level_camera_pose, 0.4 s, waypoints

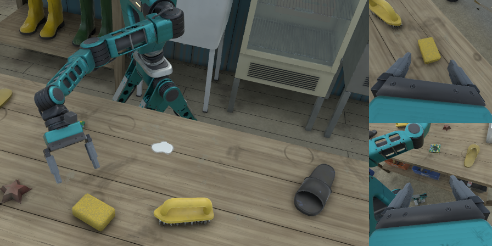R -352 628 1370, 17 65 -74, -97 -2 -24, 94. L -214 808 676, 42 65 -64, -83 0 -55, 94. Camera 1771, 6 67 74, 100 -9 0
R412657593517565426403498476094 L447702419542565436417500445094

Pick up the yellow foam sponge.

L452707410541565436416500446094
